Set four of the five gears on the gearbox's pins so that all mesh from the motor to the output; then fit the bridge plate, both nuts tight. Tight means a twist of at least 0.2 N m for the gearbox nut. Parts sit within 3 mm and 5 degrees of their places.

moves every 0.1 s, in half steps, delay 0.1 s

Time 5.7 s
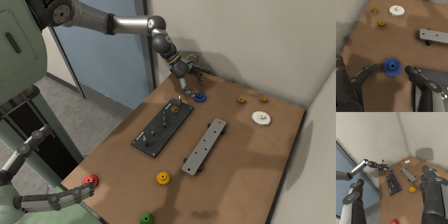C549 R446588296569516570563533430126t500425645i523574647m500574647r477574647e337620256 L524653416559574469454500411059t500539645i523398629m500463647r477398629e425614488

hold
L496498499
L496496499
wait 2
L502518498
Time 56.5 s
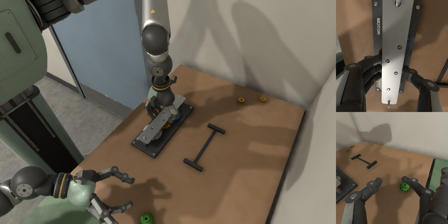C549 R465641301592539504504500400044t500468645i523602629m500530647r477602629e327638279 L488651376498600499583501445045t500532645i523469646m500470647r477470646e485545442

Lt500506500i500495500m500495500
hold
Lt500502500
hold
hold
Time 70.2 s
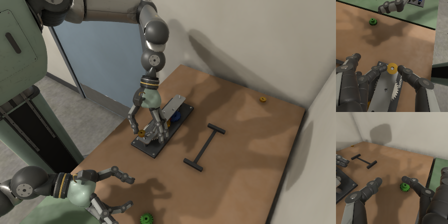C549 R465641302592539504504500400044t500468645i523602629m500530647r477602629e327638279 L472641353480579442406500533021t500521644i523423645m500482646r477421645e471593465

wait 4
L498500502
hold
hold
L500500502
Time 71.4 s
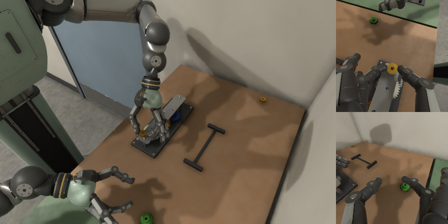C549 R465641302592539504504500400044t500468645i523602629m500530647r477602629e327638279 L473643354480579441406501533021t500521644i523423645m500482646r477423646e470593466

L498506500500500498500
L498508500
L496510499
L496512499
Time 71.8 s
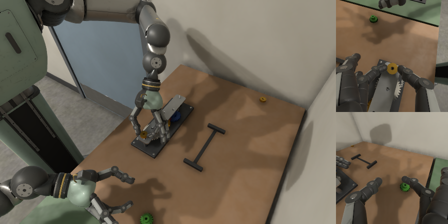C549 R465641301592539504504500400044t500468645i523602629m500530647r477602629e327638279 L474645354481579442406501533021t500521644i523423645m500482646r477423646e470594467

L498510500
L498508500
hold
Lt500493498m500510497
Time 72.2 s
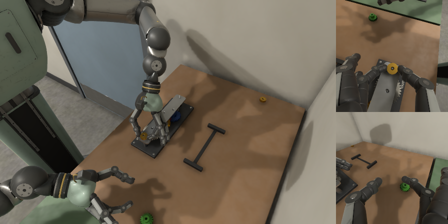C549 R465641302592539504504500400044t500468645i523602629m500530647r477602629e327638279 L473647354481579441406502533021t500521644i523423645m500482646r477423646e470595467

Lt500492498i500499500m500512496
Lt500490497m500514495
Lt500492498m500512496
Lt500497499i500501500m500504499
Lt500501500m500499500
Lt500501500
Lt500501500m500499500
Lt500501500m500499500
Lt500503500m500497500
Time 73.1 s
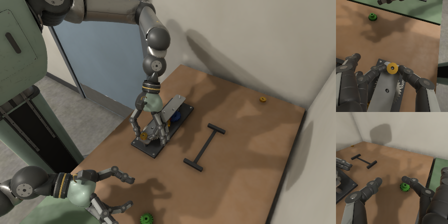C549 R465641302592539504504500400044t500468645i523602629m500530647r477602629e327638279 L473647354481579441406501533024t500522644i523423645m500481646r477423646e470595467

Lt500508500i500491496m500492500r500492496
Lt500509500i500483491m500491500r500486492
Lt500506500i500485492r500486492
Li500487491r500487491
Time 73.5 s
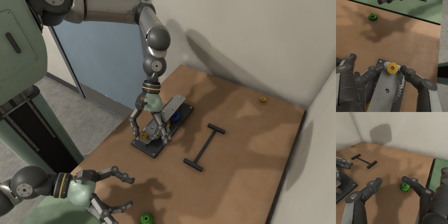C549 R465641302592539504504500400044t500468645i523602629m500530647r477602629e327638279 L473647354481579442406501533038t500529645i523412640m500474646r477414641e470595467

Li500489491r500487491
Li500491493r500489492
Li500493495
hold
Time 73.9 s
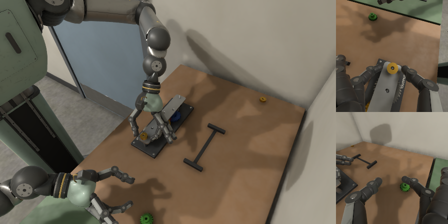C549 R465641302592539504504500400044t500468645i523602629m500530647r477602629e327638279 L473647354481579442406501533042t500531645i523400631m500471646r477399631e470595467

hold
L502496502r500499499
L523482511
L547468523i500499499
L574470533
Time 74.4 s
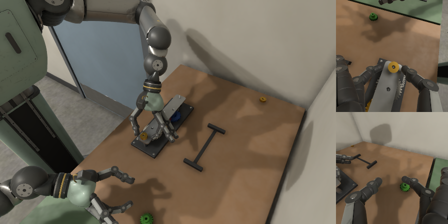C549 R465641301592539504504500400044t500468645i523602629m500530647r477602629e327638279 L476646355481579442406502533042t500531645i523398630m500471646r477398630e470594467

L591482542
L597490543
L598496545e514482490
L598500545e519480483
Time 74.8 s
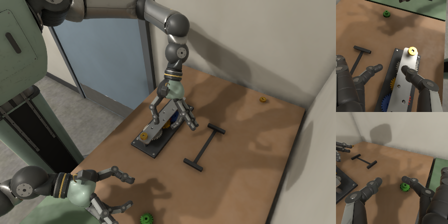C549 R465641302592539504504500400044t500468645i523602629m500530647r477602629e327638279 L494641363481579441406502533042t500531645i523399630m500471646r477397629e471589468

L599500543502496500500e520484477
L593504542502476500500
L593506544502454500500
L583506543500440498500
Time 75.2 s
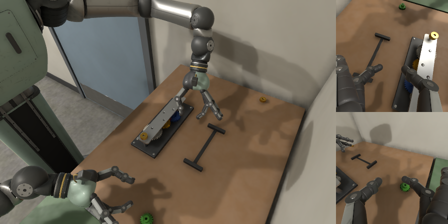C549 R466641301592539504504500400044t500468645i523602629m500530647r477602629e327638279 L517642373485579440403501526042t500531645i523399630m500471646r477397629e474585466

L577506538500434498500
L570506533500432498500
L565506528500430498500
L559506525500428498500
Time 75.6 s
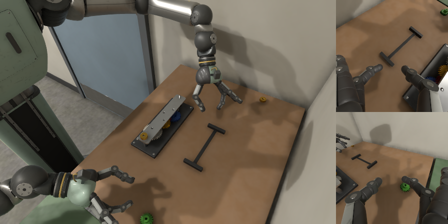C549 R465641302592539504504500400044t500468645i523602629m500530647r477602629e327638279 L535644382513579440402501479042t500531645i523399630m500471646r477397629e469585473

L555506522500432500500
L546502517500442498500
L537502512500454498500e497550479
L533502509500458498500e490596458
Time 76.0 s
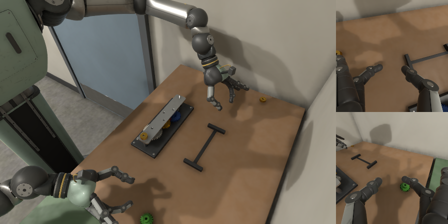C549 R465641302592539504504500400044t500468645i523602629m500530647r477602629e327638279 L548645388540579453423500436042t500531645i523399630m500471646r477397629e468586474

L538504514500452498500e484626429
L547506521500442498500e484630401
L553510524500434500500e489610385
L557510523500430500500e496576390
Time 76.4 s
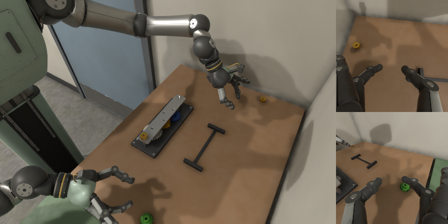C549 R465641302592539504504500400044t500468645i523602629m500530647r477602629e327638279 L558646392554578470451500413042t500531645i523399631m500471646r477397629e465609460

L562506521502430498500e504542406
L567508522502430498500e514516421
L571510523502432500500e527490439
L577514526502432498500e543466444
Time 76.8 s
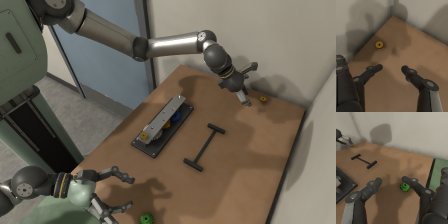C549 R465641302592539504504500400044t500468645i523602629m500530647r477602629e327638279 L572649398561579500501499400042t500531645i523399631m500471646r477397629e465620440

L573514527502442498500e544454446
L559512523501458496500e542452450
L540506516501474496500e528464462
L517500509503488496500e513482478
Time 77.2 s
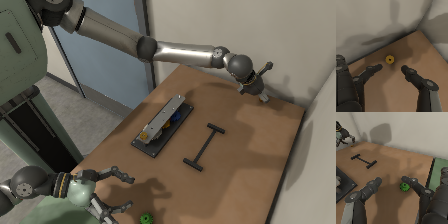C549 R466641301592539504504500400044t500468645i523602629m500530647r477602629e327638279 L587654404555580525542500409042t500531645i523399631m500471646r477397629e474612428

L506496503e506492489
hold
L498496500
hold
